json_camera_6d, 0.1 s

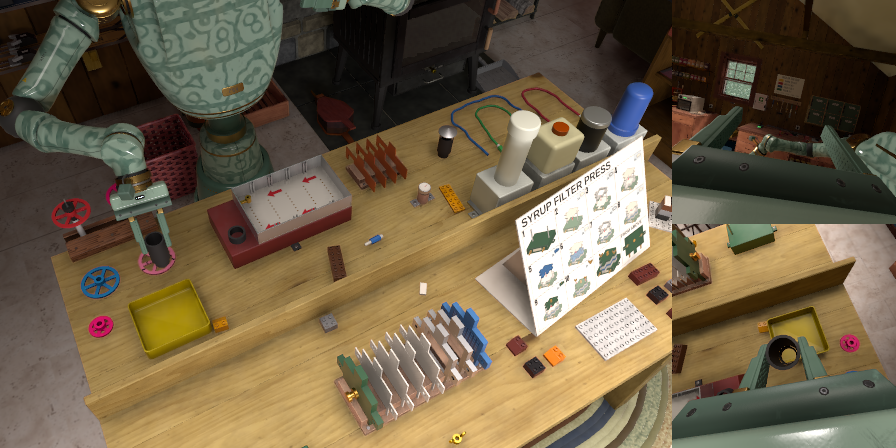R -374 42 1205, 22 93 28, -91 30 -27, 39. L -97 -475 1173, -72 27 -64, -64 -61 47, 110. Base. Camera 1185, 1 -62 -78
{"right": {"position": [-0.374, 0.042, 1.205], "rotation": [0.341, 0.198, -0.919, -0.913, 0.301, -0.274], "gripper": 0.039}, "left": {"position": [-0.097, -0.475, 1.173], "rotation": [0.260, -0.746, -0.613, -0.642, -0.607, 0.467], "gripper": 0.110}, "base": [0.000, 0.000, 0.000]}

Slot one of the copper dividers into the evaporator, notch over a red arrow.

{"right": {"position": [-0.374, 0.042, 1.205], "rotation": [0.341, 0.197, -0.919, -0.913, 0.300, -0.275], "gripper": 0.029}, "left": {"position": [-0.063, -0.462, 1.148], "rotation": [0.487, -0.696, -0.528, -0.697, -0.674, 0.244], "gripper": 0.110}, "base": [0.000, 0.000, 0.000]}
